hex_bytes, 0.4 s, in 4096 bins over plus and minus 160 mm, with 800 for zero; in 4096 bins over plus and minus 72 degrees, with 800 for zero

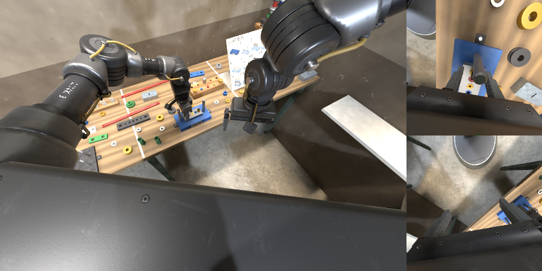R 133 399 246, 0 100 0, -99 0 12, 110. L -101 634 481, 0 100 0, -47 0 88, 47. Base. Camera 697, 0 88 48, 100 0 0

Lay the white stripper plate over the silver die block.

8008008008008008000007FF8027B3800800800836800800800
